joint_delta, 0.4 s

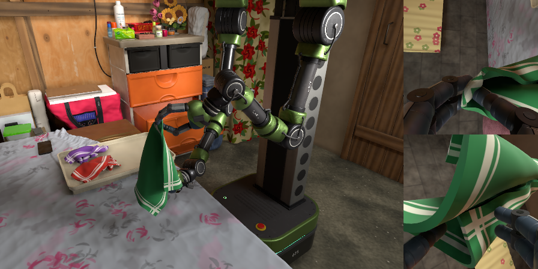R joints -30 8 55 21 23 -18, 618 49 657, 76 30 57, -53 -22 82, 56, tips 0 -37 145, 12 36 147, -12 36 146. L joints -4 7 129 16 -98 -19, 610 94 880, 85 -49 -18, -15 9 -98, 0, tips 0 8 143, 12 -5 146, -12 -4 146. Torso joints 399. Base. Camera 947 809 1192, -51 -75 -41, -82 57 0

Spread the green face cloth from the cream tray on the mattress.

R500493520513487486499t500502500i500498500m500498500 Lt500476486i500522488m500522487 B500500500
